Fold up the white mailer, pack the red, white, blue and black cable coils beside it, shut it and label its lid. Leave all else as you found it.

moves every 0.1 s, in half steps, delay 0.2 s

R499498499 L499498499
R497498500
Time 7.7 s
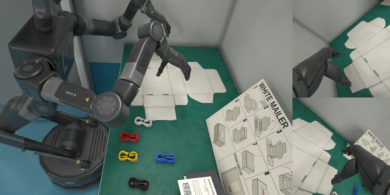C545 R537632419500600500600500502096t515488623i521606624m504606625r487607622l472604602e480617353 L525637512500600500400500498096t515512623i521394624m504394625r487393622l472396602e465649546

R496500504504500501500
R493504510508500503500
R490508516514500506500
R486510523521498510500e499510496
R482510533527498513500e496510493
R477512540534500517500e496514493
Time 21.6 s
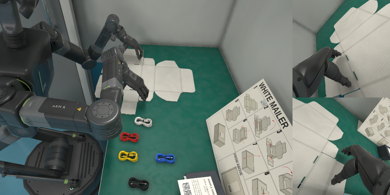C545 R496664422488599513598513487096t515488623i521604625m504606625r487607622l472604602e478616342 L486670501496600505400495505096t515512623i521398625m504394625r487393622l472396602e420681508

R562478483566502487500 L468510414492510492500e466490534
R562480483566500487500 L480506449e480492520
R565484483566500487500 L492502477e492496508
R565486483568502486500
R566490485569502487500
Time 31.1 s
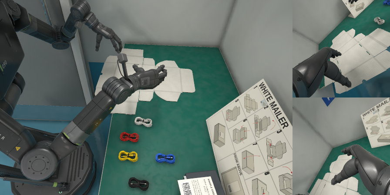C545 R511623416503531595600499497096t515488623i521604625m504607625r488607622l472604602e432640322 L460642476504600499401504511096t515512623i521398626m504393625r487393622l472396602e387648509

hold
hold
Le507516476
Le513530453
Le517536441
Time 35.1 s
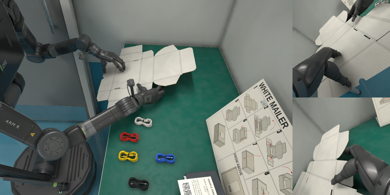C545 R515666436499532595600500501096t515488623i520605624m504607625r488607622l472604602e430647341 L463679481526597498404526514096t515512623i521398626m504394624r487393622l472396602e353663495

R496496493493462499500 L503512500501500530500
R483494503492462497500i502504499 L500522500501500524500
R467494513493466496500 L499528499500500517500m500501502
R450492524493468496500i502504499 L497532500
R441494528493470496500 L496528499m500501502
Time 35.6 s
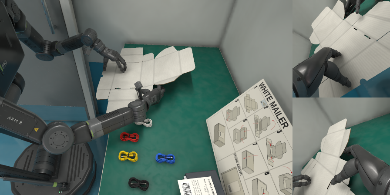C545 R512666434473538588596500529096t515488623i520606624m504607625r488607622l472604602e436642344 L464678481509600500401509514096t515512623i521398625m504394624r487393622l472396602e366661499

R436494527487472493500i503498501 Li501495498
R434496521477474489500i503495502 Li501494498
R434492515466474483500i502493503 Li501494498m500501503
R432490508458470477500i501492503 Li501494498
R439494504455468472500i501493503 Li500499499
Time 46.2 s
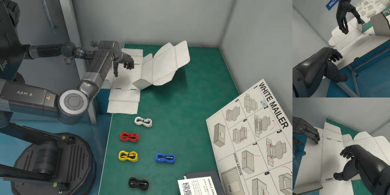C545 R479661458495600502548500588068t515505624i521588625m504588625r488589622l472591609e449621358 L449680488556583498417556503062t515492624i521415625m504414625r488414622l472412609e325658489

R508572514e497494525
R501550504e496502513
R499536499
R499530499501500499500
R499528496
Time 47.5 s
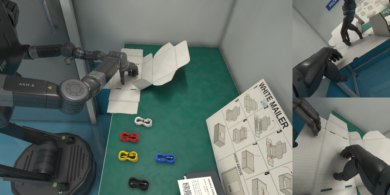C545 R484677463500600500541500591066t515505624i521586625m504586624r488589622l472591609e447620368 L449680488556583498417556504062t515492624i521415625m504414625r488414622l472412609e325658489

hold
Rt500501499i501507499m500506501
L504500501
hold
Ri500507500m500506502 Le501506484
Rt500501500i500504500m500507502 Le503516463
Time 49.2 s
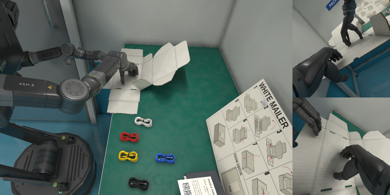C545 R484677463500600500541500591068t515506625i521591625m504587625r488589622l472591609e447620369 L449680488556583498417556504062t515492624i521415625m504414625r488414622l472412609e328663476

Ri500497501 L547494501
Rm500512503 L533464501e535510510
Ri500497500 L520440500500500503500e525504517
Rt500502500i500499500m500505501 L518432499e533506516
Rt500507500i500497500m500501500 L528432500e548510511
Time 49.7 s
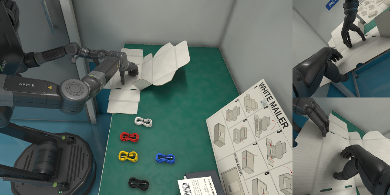C545 R484677463500600500541500591067t515505625i521589626m504586625r488589622l472591609e447620369 L456677488556583498417556504063t515493624i521415625m504414625r488414622l472412609e335666476

Rt501512500i500495500m500499500 L540438500500500503500t500496500e564512510
Rt500510500i500496500 L549446499500502506500t500495500
Rt500507500i500497500 L557458497500504511500t500494500
Rt500504500m500501500 L555472496500506514500t500493500
Rt500502500i500498500 L552482496501504513500t500491500
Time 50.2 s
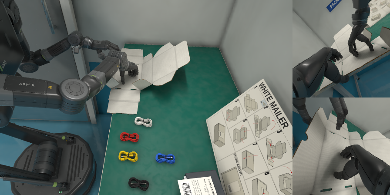C545 R484677463500600500541500591063t515508625i521587625m504586625r488589622l472591609e447620369 L464663488554584497416554504067t515497624i521415625m504415625r488414622l472412609e347668480

Rt500501500i500499500 L528480497t500490500
Rt501500500m500502501 L490464499500500497500t500489500
L477446508499498496500t499489500
Rt500499500i500500501 L493434524497496503500t499490500
L531440548496496516500e583474552
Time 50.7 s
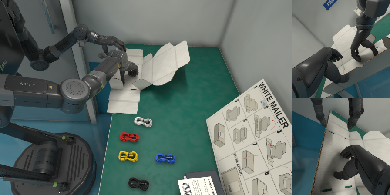C545 R484677463499600500541501591063t515508625i521587625m504585624r488589622l472591609e447620369 L469656488549587496413549506063t515493624i521415625m504415625r488414622l472412609e360667485

L569464572493496527500t500503500e614456567
L592492589493496533500t500506500e623442567
R497526492t500498500 L599510593491496534500e617434558
L600522592491496534500
Ri501501500 L603532589491496534500
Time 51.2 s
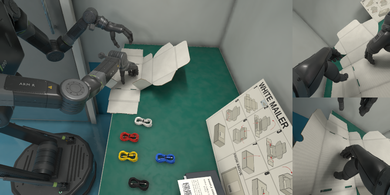C545 R484677463500600500541500591063t515508625i520587626m504585625r488589622l472591609e447620369 L480647502534594494406534501060t514490624i521415625m504415625r488414622l472412609e379660497

L596544576493496533500
L586554561494496528500
L576560545496496527500
L554550526499498518500
L531534511499498510500
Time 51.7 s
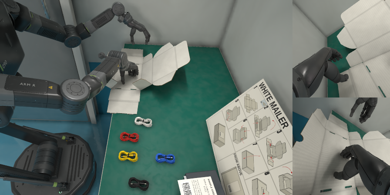C545 R484677463500600500541500591063t515508625i521587625m504585625r488589622l472591609e447620368 L502657521508599487400507497061t514491624i521415625m504415625r488414622l472412609e404641505

Ri500501500 L510520501
L503508500501500501500
hold
hold
hold
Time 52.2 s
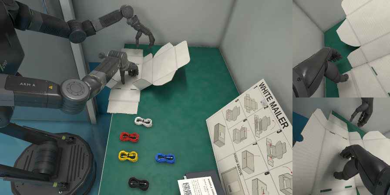C545 R484677463500600500541500591063t515508625i521587625m504585625r488589622l472591609e447620369 L507663524501599486400500496061t514491624i521415625m504415625r488414622l472412609e413633504

L500500497
hold
L499498496
hold
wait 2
L514514494494500500500
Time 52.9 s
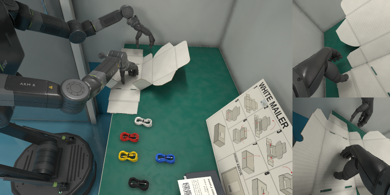C545 R484677463500600500541500591063t515508625i521587625m504585625r488589622l472591609e447620369 L507663523501599486400500496061t514491624i521415625m504415625r488414622l472412609e413633503

L528530492490500501500
L534542483487500501500
L528540477490500501500
L514536469490500501500
L499524467490500501500
L479504476493500499500
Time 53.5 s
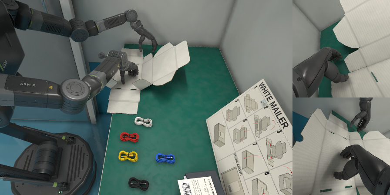C545 R484677463500600500541500591063t515508625i521587625m504585625r488589622l472591609e447620369 L512670520500598479400499496061t514491624i521415625m504415625r488414622l472412609e418629501

L462482490496498496500
L453470499499498493500
L449468497500498494500
L443470489500500494500
L438472477
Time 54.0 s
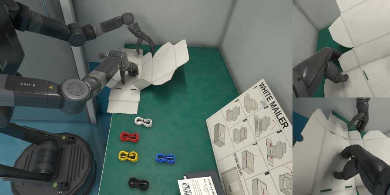C545 R484677463500600500541500591063t515508625i521587625m504585625r488589622l472591609e447620369 L507670516502597474400501495062t514491624i521414625m504415625r488414622l472412609e412637500

L438474463
L445478450500500500500
L460486438i501502500
L479496428
L503506424499502504500
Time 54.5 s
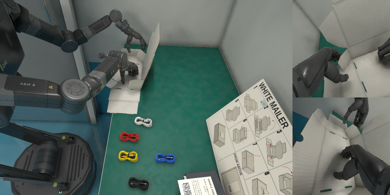C545 R484677463500600500541500591063t515508625i521587625m504585625r488589622l472591609e447620368 L493663510505597475400504494062t514491624i520413625m504415625r488414622l472412609e399648501

L521516428499502507500
L535520439499502507500i501501500
L541522456499502507500
L537518472500502506500
L530514484500502506500
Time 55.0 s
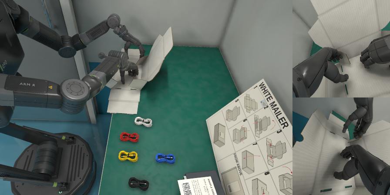C545 R484677463500600500541500591063t515508625i521587625m504585625r488589622l472591609e447620369 L493665494502597474400500495061t514491624i521416625m504415625r488414622l472412609e399652495

L517506492
L508502497i500499500
L501500499
Li500498500
hold
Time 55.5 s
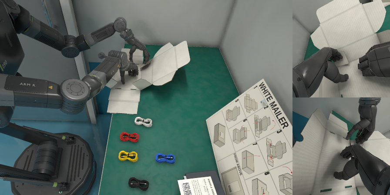C545 R484677463500600500541500591063t515508625i521587625m504585625r488589622l472591609e447620369 L499668490498596474400497496061t514491624i522416625m504415625r488414622l472412609e405649492

Li499497501
hold
L501500501
Li500499500
hold
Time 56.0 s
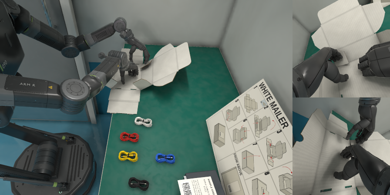C545 R484677463500600500541500591063t515508625i521587625m504585625r488589622l472591609e447620369 L499668490498596474400497496062t514491624i521414626m504415625r488414622l472412609e405649492

Li500500499
hold
hold
L486478523t501504500i500496500m500496500r500497500l500497500
L470454544t501510500i500489500m500491500r500491500l500492498e490492524
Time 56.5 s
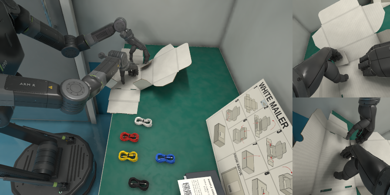C545 R484677463500600500541500591063t515508625i521587625m504585625r488589622l472591609e447620369 L499668490498597474400497496062t514491624i521414625m504415625r488414622l472412609e405649492

L460432557t500515500i500485499m500486500r500486500l500489496
L466428545501502501500t500517499i500485499m500483500r500483500l500487494
L497428523506504506500i500492500l500492496
L531438500507504510500i500495500l500495497
L551466489507504510500l500498499
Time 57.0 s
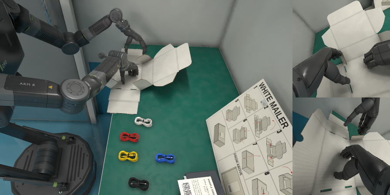C545 R484677463500600500541500591063t515508625i521587625m504585625r488589622l472591609e447620369 L493658499498597474400497496092t515506624i521399625m504400626r487399622l472401605e403647498

L550494490504504507500
L531508494503502503500
hold
hold
hold
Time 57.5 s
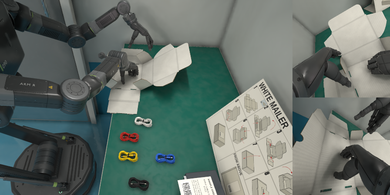C545 R484677463500600500541500591063t515508625i521587625m504585625r488589622l472591609e447620369 L501651499491597479400491499096t515512623i521395624m504394625r487393622l472396603e414637498

Lt499507498
hold
hold
Lt500503499
hold
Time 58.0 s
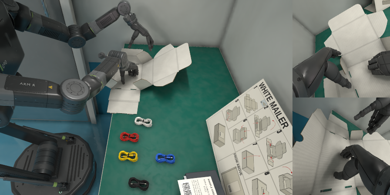C545 R484677463500600500541500591063t515508625i521587625m504585625r488589622l472591609e447620369 L501651499492597479400492499096t514516622i521395624m504394625r487393622l472396602e414637498

hold
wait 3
L511516497
L518532496501500499500
L518540493500500497500
L511534494
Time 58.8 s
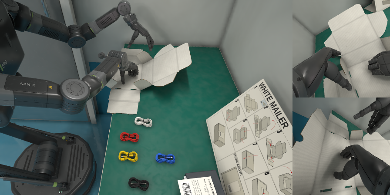C545 R484677463500600500541500591063t515508625i521587625m504585625r488589622l472591609e447620369 L502652499492597479400492499096t514519621i521395624m504394625r487393622l472396602e414637498

L494524497
L480512500
L467500501
L462490501501500501500
L459486501501502504500
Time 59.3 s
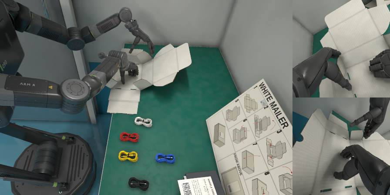C545 R484677463500600500541500591063t515508625i521587625m504585625r488589622l472591609e447620369 L503659498493597479400493499096t514519621i521395624m504394625r487393622l472396602e412640496

L459488499500502506500
L458492500
L458496500500500506500
L458502500
L458508500499500507500
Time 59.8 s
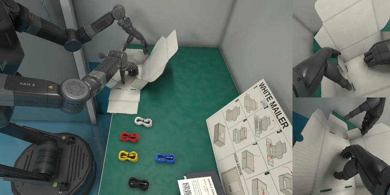C545 R484677463500600500541500591063t515508625i521587625m504585625r488589622l472591609e447620369 L493657498492598479400492500096t514519621i521395624m504391625r487393622l472396602e406644499

L463514500
L472518500499502507500
L482520499
L490524499
L494528497
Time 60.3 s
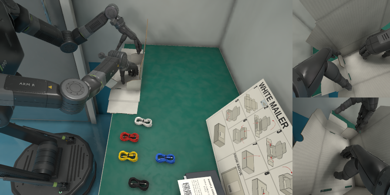C545 R484677463500600500541500591063t515508625i520587625m504586625r488589622l472591609e447620369 L484657499490597479401490500096t514519621i521395624m505393625r487393622l472396602e399647501

L494532497
L494534497
L493536496
L493536496
L493538496
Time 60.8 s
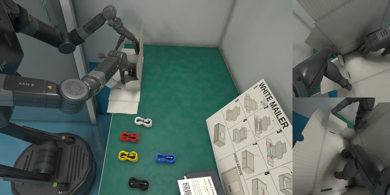C545 R484677463500600500541500591063t515509625i520588625m504586625r488589622l472591609e447620369 L482658499493598480400493500096t514519621i521395624m506391623r487393622l472396602e397649501

hold
L496536496
hold
hold
R497498494m500502501 L496536496
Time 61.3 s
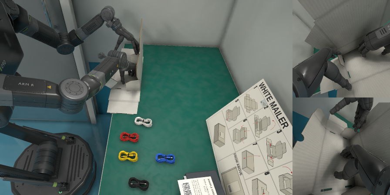C545 R483677463500600499541500591063t515509625i520588625m504587625r488589622l472591609e447620369 L481659499495598480400495500096t514519621i521395624m506388622r487393622l472396602e395650501

R494472494t500496500i501501500l500501500
R490446496t500496500i501501500m500502500r500501500l500502499e518462484 L493536496
R486430497500502497500t500496500i500502500r500502500e521456479
R482428501510508487500e518466467
R480430508520516477500 L494536494
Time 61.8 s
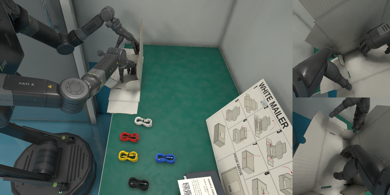C545 R482673462499600498541502591068t515506625i521589625m504589625r488589622l472590609e449617367 L481659500496598480400495500096t514519621i521395624m507387622r487393622l472396602e394651501

R483434520525520469500
R487438530528522466500
R493444541530522465500
R500450548531522466500
R507458555530522465500e482532538
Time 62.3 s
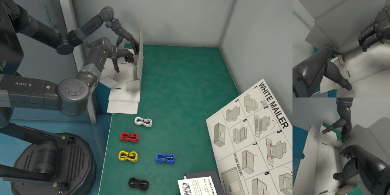C545 R478656466519597512550480584072t515503625i521590625m504590625r488591622l473589609e451613361 L481659499496598480400496500096t514519621i521395624m507386621r487393622l472396602e394651501

R514464557530522465500e479528549
R523472559530522465500e472532557
R530480558530522465500e465536561
R541486547523518472500e469524554
R551488534516512479500e480508542
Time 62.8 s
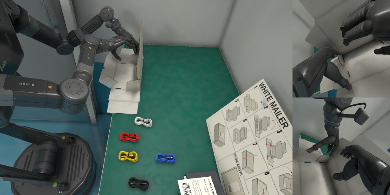C545 R481645479550582528553445565072t515503625i521590625m504590625r488591622l473589609e446621370 L481659500496598480400496500096t514519621i521395624m507386621r487393622l472396602e394651501

R562484514508506489500e499486521
R565480500e514464506
R566484487e520462494
R565496480e516474490
R562510477e508490489
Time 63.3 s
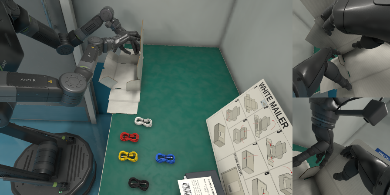C545 R493640487564570532549430552072t515503625i521590625m504590625r488591622l473589609e443621379 L481659500496598480400496500096t514519621i521395624m507386621r487393622l472396602e394651501

R559514477r499501500e504496490
R552516482e501500496
R544518484r498501500e500502500
R537520489
R528516492
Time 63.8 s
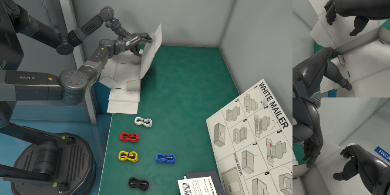C545 R506641482564569532549430552072t515503625i521590625m504590625r488591621l473589609e445617377 L480659500496598480400496500096t514519621i521395624m507385621r487393622l472396602e394651501

R489498497
R445478501
R412476503r499499500e506506480 L497536494
R404486497e503510480
R401500483r500499500e501520473
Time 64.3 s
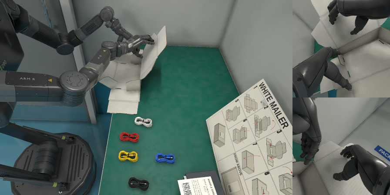C545 R506641481564569532549430552072t515503625i521590625m504590625r487592621l473589609e446618375 L481659500496598480400496500096t514519621i521395624m507386621r487393622l472396602e394651501

R400510465r501499500e499530462
R401524446e490550450
R397536439501500501500e482560448
R394548442506502500500e473566456
R388556450508504497500e463568469
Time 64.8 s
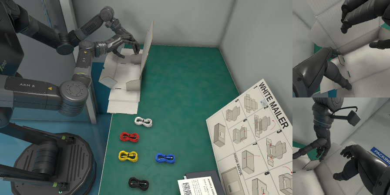C545 R481641475564569532549430552072t515503625i521590625m504590625r487591621l473589609e445624367 L481659500496598480400496500096t514519621i521395624m508386621r487393622l472396602e394651501

R388566465513506496500e452574486
R391574476517506494500e441576500
R395586491518508493500e431576513
R404592503518508493500e414582518
R424602520518508493500e384592520
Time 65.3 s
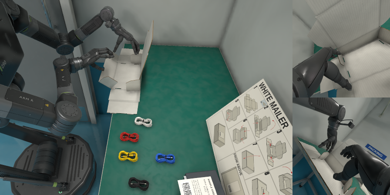C545 R455654465568564536548424544072t515503625i521590625m504590625r487591621l473589609e436641361 L481659500496598480400496500096t514519621i521395624m507386621r487393622l472396602e394651501

R445608530518506493500e366590521
R476604538517506494500e378566531
R500588537514504494500e409538540
R511554525e449516531
hold
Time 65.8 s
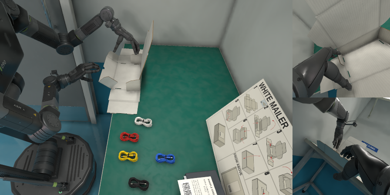C545 R437678470574554541546416529072t515503625i521590625m504590625r487591621l473589609e409661366 L480659500496598480400496500096t514519621i521395624m507385621r487393622l472396602e394651501

R506504500
hold
hold
R525506511500500503500r500498500l499501500e516490516
R545508523499500504500t501507500i500496500m500498500e531480525
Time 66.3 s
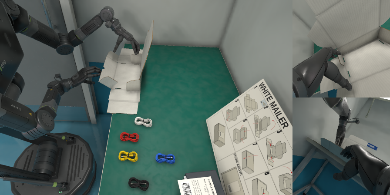C545 R438685473575551542544414525072t515503625i521590625m504590625r487591621l473589609e403663370 L481659500496598480400496500096t514519621i521395624m508386621r487393622l472396602e394651501

R549488527494498508500t500501500i500498500e530482518
R537464523493494513500t500504500i500497500e514492500
R528450520493494513500t500499500i500501500e510496496
R528454520493496513500
R528464523493500513500i500501500r500502500l500502499
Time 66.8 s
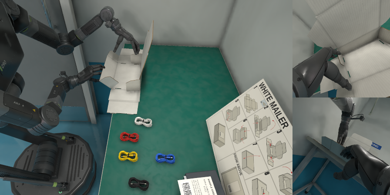C545 R446683477572556542548417528067t515506625i521587625m504588625r487588621l472590609e408660373 L481659500496598480400496500096t514519621i521395624m508386621r487393622l472396602e394651501

R530470524494502511500e521480527 L497536494499502518500
R530476524493504510500l500504499e531472531 L493542493499500510500
R530476524493504510500l500504499e537466531 L490550493499498501500
R521484516l500505498e525476520 L486558489497494492500
Rl499507498 L484562490497494489500
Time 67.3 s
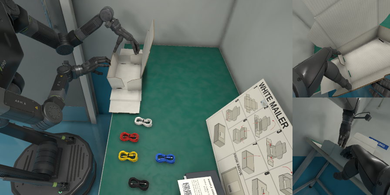C545 R451675483566565539556424532067t515506625i521588625m504588625r487588621l473586610e412656377 L480659500498598480400498500096t514519621i521395624m507385621r487393622l472396602e393652501

R506502497l498506498 L489558492497496494500t500493503
R499502493l498506498 Lt500491503
R493510479501498499500l498505498 Lt500490504
R486518460503498494500l499501500 Lt500490504
R480520441506500492500l500498501 Lt499491503
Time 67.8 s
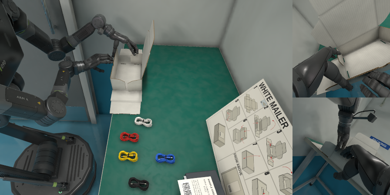C545 R453673484565567536558426533067t515506625i521588625m504588625r487589621l473592608e415653379 L478664499516597480401515496096t515519620i521395624m509378620r487393622l472396602e382659497

R480516424507504490500e480532432
R487508402504514490500e469538424
R497498384503526492500e466534421
R507492374501532493500e476526422
R514490370503532494500e482516422
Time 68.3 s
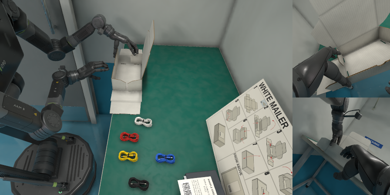C545 R448676469570561537554421529067t515506625i521588625m504588625r487589621l472591609e412660365 L478664499516597480401515496096t515512623i521395624m509379620r487393622l472396602e381659497

R523492370501532493500e486510424
R527492371501534493500e486504426
R531496373501534493500e489502429
R537498376503532494500e492498429
R550506380501526496500e499490422
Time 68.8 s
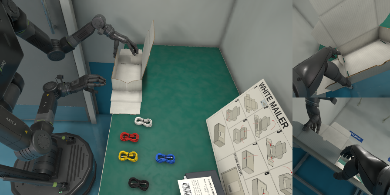C545 R451673437581556519554417513067t515506625i521588625m504588625r487589621l472591609e407664346 L478664499516597480401515496096t515512623i521395624m509379620r487393622l472396602e381659497

R557512393500516497500e506482424
R548514427e507482445
R530510465500504500500
R514506492500502500500
hold
